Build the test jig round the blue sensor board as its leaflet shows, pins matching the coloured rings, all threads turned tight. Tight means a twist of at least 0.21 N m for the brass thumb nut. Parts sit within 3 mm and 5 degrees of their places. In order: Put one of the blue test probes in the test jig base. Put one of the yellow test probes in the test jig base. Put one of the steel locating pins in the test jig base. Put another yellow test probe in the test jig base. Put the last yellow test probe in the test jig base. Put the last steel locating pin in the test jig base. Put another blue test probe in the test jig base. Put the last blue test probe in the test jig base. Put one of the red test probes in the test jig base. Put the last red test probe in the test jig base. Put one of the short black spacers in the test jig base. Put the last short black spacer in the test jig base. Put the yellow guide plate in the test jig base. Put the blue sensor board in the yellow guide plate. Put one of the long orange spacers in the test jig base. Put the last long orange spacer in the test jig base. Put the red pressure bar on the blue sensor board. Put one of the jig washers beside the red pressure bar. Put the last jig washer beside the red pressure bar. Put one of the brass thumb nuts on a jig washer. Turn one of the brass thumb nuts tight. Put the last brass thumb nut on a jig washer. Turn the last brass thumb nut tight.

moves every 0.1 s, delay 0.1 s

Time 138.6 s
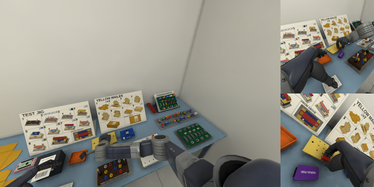C531 R437671349493598519465480592007t513537623i524558625m506560625r490542557l478542551e529614314 L399642292553583519506519402096t515512623i521394624m504394625r487393622l472396602e414626195

R501495500t501521491i498490496m499487493
R501489500t502523490m499486493
R502482499t502524490i498489496e502494506
R504475497t503525489i498488495m499485493e504492508
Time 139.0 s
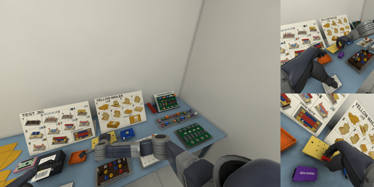C531 R437668349493598519465480592006t513537623i524558625m506559625r490543556l478542551e529613315 L399642292553583519506519402096t515512623i521394624m504394625r487393622l472396602e414626195

R508468494e508493508
R513462490500499500500t503524489e513494509
R520463483500495500500t503523490i498489496m499486493e522497508
R528468477501492500500e531501505
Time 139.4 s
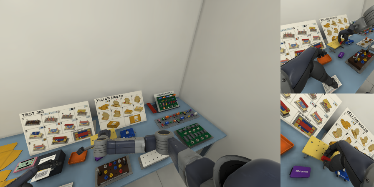C531 R441653345492598519464480591006t513537623i524558625m507560625r490543556l478542551e533610318 L399642292553583519506519402096t515512623i521394624m504394625r487393622l472396602e414626195

R532477471501490501500e537504501
R533486466501488501500t503521491i498490496e539506497
R531492462502491500500t503520492i498491496m498487493e532509493
R527496459e519512490
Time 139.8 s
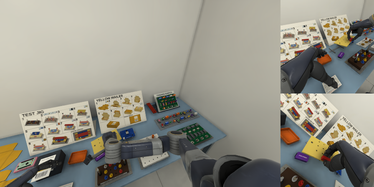C531 R454645333488597519451478584006t513537623i524558625m507560625r490543556l478542551e548612319 L399642292553583519506519402096t515512623i521394624m504394625r487393622l472396602e413626195

R522500456501503500500m499488494e504515488
R518501453501510501500t503522491i498489496m500487494e488517486
R514502454501512501500t503524489i498488495m500486493e477518484
R510503458501511500500e475516484
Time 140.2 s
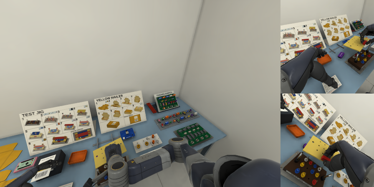C531 R463644314489597522457476587007t514537623i524558625m506559625r490543556l478542551e551618314 L399642292553583519506519402096t515512623i521394624m504394625r487393622l472396602e413626195

R507504465501508500500e479512486
R505504475t504524489e487508490
R504504486500501500500
R502501494t504526489i497487495m500485492
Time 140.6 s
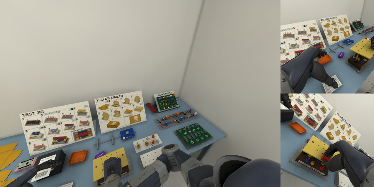C531 R466646301491597524466474590006t514537623i524558625m506559625r490543556l478542551e543623308 L399642292553583519506519402096t515512623i521394624m504394625r487393622l472396602e413626196

hold
Rt504525489
Rt503524489
Rt503523490i498488495
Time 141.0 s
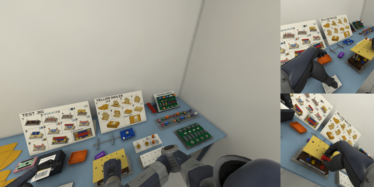C531 R466646300491597523466475591006t514537623i523558625m507559625r490543556l478542551e542624307 L399642292553583519506519402096t515512623i521394624m504394625r487393622l472396602e413626195

Rm498486493
R502500500t503522491
hold
hold
hold
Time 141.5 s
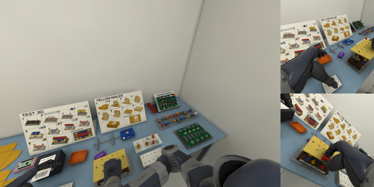C531 R466646300491597523466475591006t514537623i523558625m507559625r490543556l478542551e542624307 L399642292553583519506519402096t515512623i521394624m504394625r487393622l472396602e413626195

R501502499499502500500
R501504499498503500500
R501505499498502500500
R501506499
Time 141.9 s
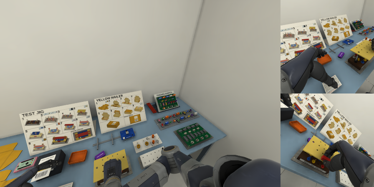C531 R466647300492597522468477592006t514537623i523558625m506559625r490543556l478542551e542624306 L399642292553583519506519402096t515512623i521394624m504394625r487393622l472396602e413626195

R501508499
R501508499
hold
hold
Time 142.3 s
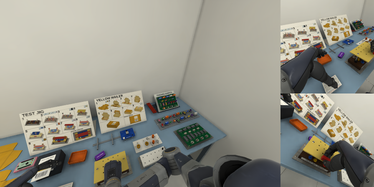C531 R466651300492597521468477592006t514537623i523558625m506559625r490543556l478542551e543625305 L399642292553583519506519402096t515512623i521394624m504394625r487393622l472396602e413626195

hold
R501502500
R501504501
R501503500
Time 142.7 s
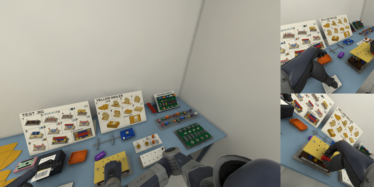C531 R466652300492597521468477592006t514537623i523558625m506559625r490543556l478542551e543625305 L399642292553583519506519402096t515512623i521394624m504394625r487393622l472396602e413626195

R501501499i499489496
hold
R502501498
hold
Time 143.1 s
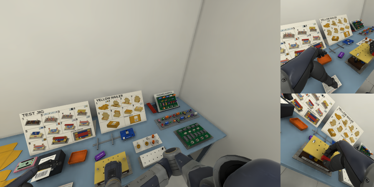C531 R466653300492597521468477592006t515537623i524558625m506559625r490543556l478542551e544626305 L399642292553583519506519402096t515512623i521394624m504394625r487393622l472396602e413626195

R502501499
R501502499t503521491i498490496m499487493
R501503500
R501502500
